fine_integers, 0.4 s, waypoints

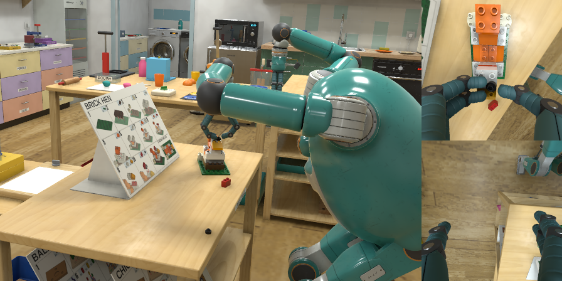R 248 -462 944, 0 1 -100, 0 100 1, 126, tips 0 -75 146, 12 74 147, -12 74 147. L 429 -130 835, 0 -1 -100, -97 -24 0, 15, tips 0 17 129, 12 -15 131, -12 -15 131. Base. Camera 286 1335 1251, 11 -95 -28, -99 -13 5
24801,-46150,94354,-12,31384,91,12610,0,-7489,14558,1152,7364,14674,-1152,7363,14674,42869,-12996,83501,24724,-19284,66,1476,0,1711,12891,1152,-1471,13077,-1151,-1477,13076,0,0,0

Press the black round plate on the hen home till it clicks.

24805,-46153,94350,-12,31385,91,12610,0,-7487,14560,1151,7360,14675,-1152,7360,14675,42883,-12996,84214,24731,-19282,73,1717,0,1765,12979,1152,-1546,13079,-1152,-1684,13077,1,-3,-1
